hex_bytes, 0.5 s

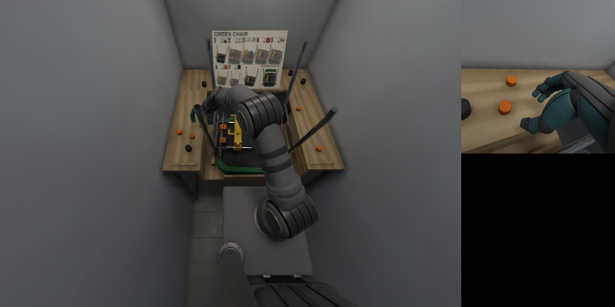R -168 611 500, -22 93 -29, -73 5 69, 39, tips 13 14 104, 20 65 105, 5 65 105. Base. Head 0 62. Camera 833, 0 88 47, 100 0 0

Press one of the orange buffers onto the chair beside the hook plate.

86A85993D86285268783E800800800800800800800800800800800800800800
